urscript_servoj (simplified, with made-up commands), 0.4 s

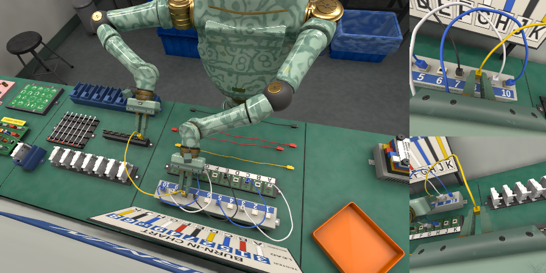R joints 94 77 -109 135 36 -67 103, 488 -311 171, 81 2 -58, 2 -100 0, 13. L joints 85 -13 -108 55 52 -75 116, 636 -102 95, 81 1 -59, 1 -100 0, 13. Torso joints 344. Base. Camera 812 88 818, -47 -21 -86, -26 96 -9
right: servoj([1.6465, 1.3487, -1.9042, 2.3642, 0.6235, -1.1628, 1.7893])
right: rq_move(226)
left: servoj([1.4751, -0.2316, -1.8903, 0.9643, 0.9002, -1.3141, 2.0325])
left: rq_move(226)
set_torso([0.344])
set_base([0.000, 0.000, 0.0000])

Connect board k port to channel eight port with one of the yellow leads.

right: servoj([1.6465, 1.3442, -1.9043, 2.3543, 0.6248, -1.1554, 1.7852])
right: rq_move(254)
left: servoj([1.4276, -0.2616, -1.8982, 0.8688, 0.8825, -1.2408, 1.9857])
left: rq_move(254)
